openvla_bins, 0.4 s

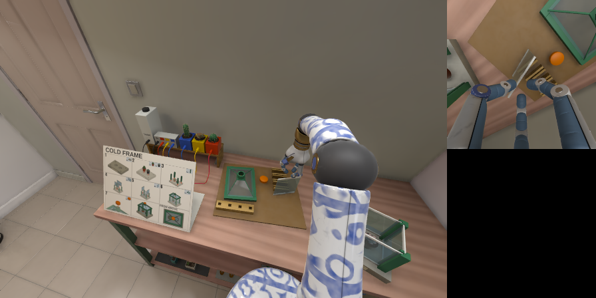R 307 104 745, 0 77 64, -14 -63 76, 22, tips 0 -19 146, 16 9 146, -17 10 147. Base. Camera 723, 0 -77 -64

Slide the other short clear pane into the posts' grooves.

128 144 142 128 128 128 39 128 128 128 128 128 128 128 128 128 128 128 128
